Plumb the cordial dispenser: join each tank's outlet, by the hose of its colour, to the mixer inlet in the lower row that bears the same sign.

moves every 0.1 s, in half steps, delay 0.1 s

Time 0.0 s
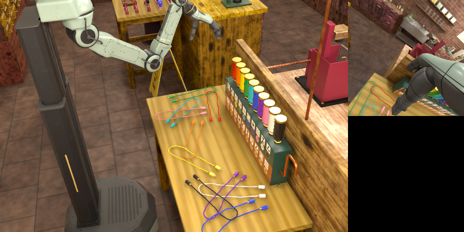C538 R528725712500600500599500513115t519487648i527625649m505626650r484626645e456736675

hold
Rm500498500
Ri497500500m500477498r500488501
Ri495500500m501448482r500451492
Ri493500499m502436455r502430465
Rm502454450r503440438
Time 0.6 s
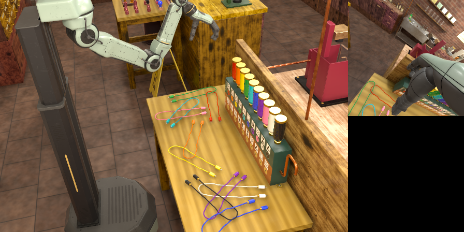C538 R528725712500600500599500513099t519487648i523624649m506585640r483592643e456736675

Rm502480464r504472445
Rm501495486
Rm500498492r500500491
Rm500500494
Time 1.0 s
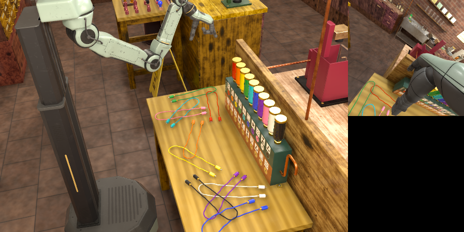C538 R528725712500600500599500513081t520487647i520621650m508553595r487548581e456736675

B500500499
B500500495
B500500490
B500500485
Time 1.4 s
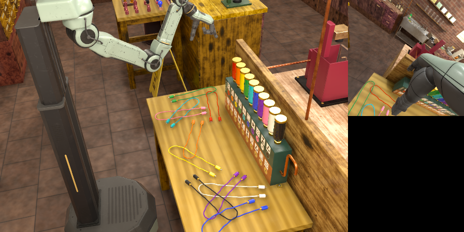C538 R529725711500600500599500512081t520487647i520621650m508553589r487548580e456736674

B501500480
R501500497 B501500475
B501500471
B501500467
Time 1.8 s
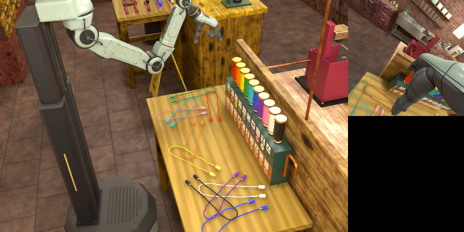C538 R534725700500600500600500506081t520487647i520621650m508553589r487548580e459736669

B501500463
B501500459
B501500455
R501500497 B501500451
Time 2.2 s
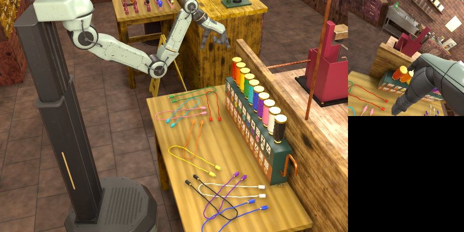C538 R542725680500600500600500494081t520487647i520621650m508553589r487548580e463737659

B501500447
B502500445
B502500442
B502500439
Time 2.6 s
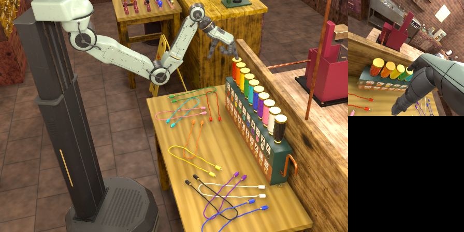C538 R549725650500600500597500477081t520487647i520621650m508553589r487548580e468737643

B501500437
B502500435
R499498498 B502500434
B502500432
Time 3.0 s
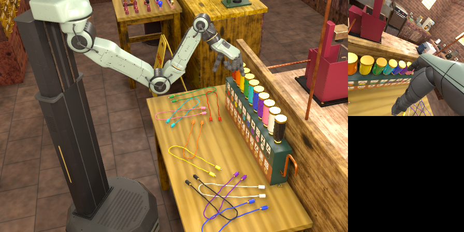C538 R550725615500600500591500459081t520487647i520621650m508553589r487548580e469737624

B502500431
B502500431
B502500431
B502500430
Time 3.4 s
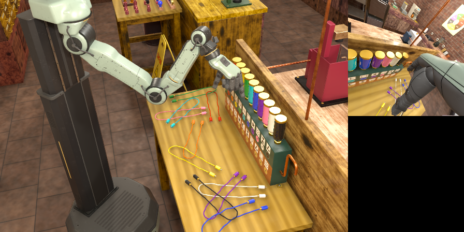C538 R544725577500600500580500440081t520487647i520621650m508553589r487548580e467736603

B502500430
B502500432
B502500433
B501500434
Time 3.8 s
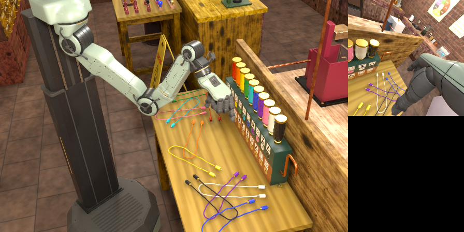C538 R530725541500600500566500424081t520487647i520621650m508553589r487548580e460736583

B501500435
B502500438
B502500440
B502500443
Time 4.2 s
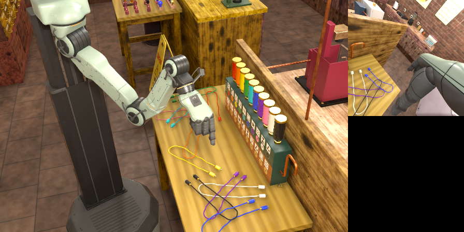C538 R510725511500600500549500413081t520487647i520621650m508553589r487548580e450736566

B502500446
B501500450
R501500502 B501500453
B501500456
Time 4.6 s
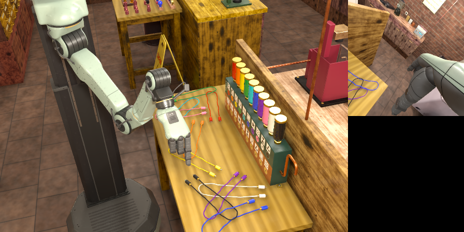C538 R490725490500600500534500406081t520487647i520621650m508553589r487548580e439736553

R501500502 B501500460
B501500464
B501500468
B501500473
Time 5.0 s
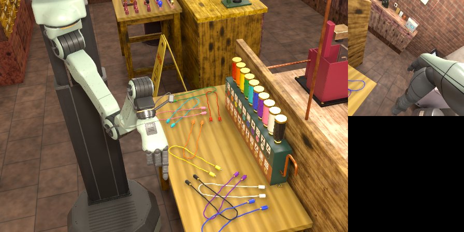C538 R473725476500600500523500403081t520487647i520621650m508553589r487548580e430736545

B501500478
R501500502 B501500482
R504500503 B500500487
B500500492
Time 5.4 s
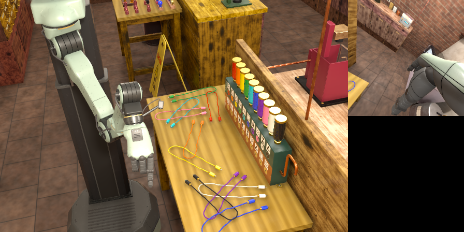C538 R463725470500600500516500401081t520487647i520621650m508553589r487548580e424737541

hold
B508500499
B521500500
B534500500
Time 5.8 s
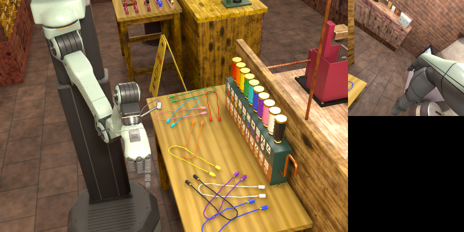C538 R462724468500600499516499401081t520487647i520621650m508553589r487548580e423737540

B539500500
B536500500
B526500500
B512500500
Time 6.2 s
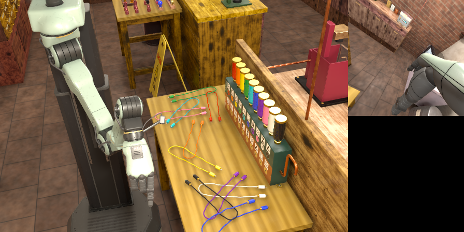C538 R465726450500600501516501401081t520487647i520621650m508553589r487548580e426737524

B502500504
R498494508 B499500512
B500500522
B502500530
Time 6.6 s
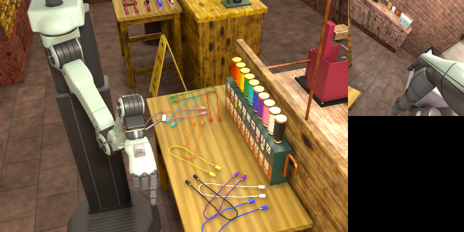C538 R468725453500600500518500402081t520487647i520621650m508553589r487548580e427736522

R505504497 B503500538
B503500544
B502500550
B503500555
